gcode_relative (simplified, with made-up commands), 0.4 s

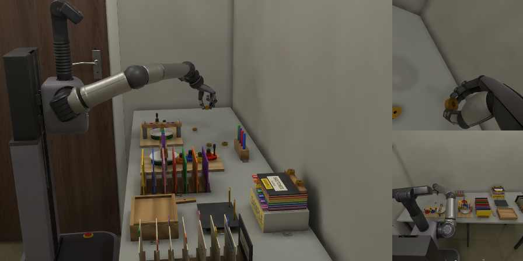R 639 74 123, 0 0 -100, 97 26 0, 19, tips 13 23 104, 20 54 105, 6 54 105, -8 36 47. Base. Camera 336 -1930 655, 12 95 -30, 99 -13 -1

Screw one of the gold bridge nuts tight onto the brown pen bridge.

G91 G1 X0.0 Y0.0 Z0.0 A0.0 B0.0 C0.0 S4.0
M100 (base) 33.1 -72.2 0.0
